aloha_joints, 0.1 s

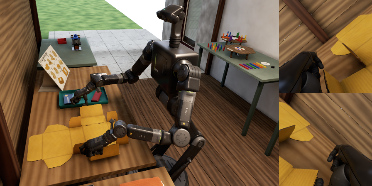R joints 18 30 -21 96 18 -52 21, 549 -251 866, 26 3 -97, 96 8 26, 30, tips 23 15 107, 16 78 108, 6 44 75, -10 40 66, -21 39 59. L joints 18 29 -20 95 18 -51 19, 552 253 868, 26 -3 -96, -96 9 -26, 30, tips 22 -15 107, 16 -78 108, 6 -43 74, -10 -40 66, -21 -39 60. Torso joints 372. Base. Camera 656 1136 1728, -33 -81 -48, -94 35 5
[0.312, 0.510, -0.350, 1.665, 0.317, -0.898, 0.337, 0.32, 0.022, -0.015, 0.107, 0.016, -0.078, 0.108, 0.006, -0.043, 0.074, -0.010, -0.040, 0.066, -0.021, -0.039, 0.060, 0.309, 0.517, -0.364, 1.673, 0.306, -0.901, 0.369, 0.32, 0.023, 0.015, 0.107, 0.016, 0.078, 0.108, 0.006, 0.044, 0.075, -0.010, 0.040, 0.066, -0.021, 0.039, 0.059, 0.372, 0.000, 0.000, 0.000]

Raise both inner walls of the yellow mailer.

[0.311, 0.508, -0.349, 1.666, 0.313, -0.899, 0.340, 0.32, 0.020, -0.014, 0.106, 0.016, -0.077, 0.108, 0.006, -0.043, 0.075, -0.010, -0.040, 0.066, -0.021, -0.039, 0.060, 0.306, 0.513, -0.364, 1.675, 0.297, -0.900, 0.375, 0.33, 0.021, 0.014, 0.107, 0.015, 0.077, 0.108, 0.006, 0.044, 0.075, -0.010, 0.040, 0.067, -0.021, 0.039, 0.059, 0.372, 0.000, 0.000, 0.000]
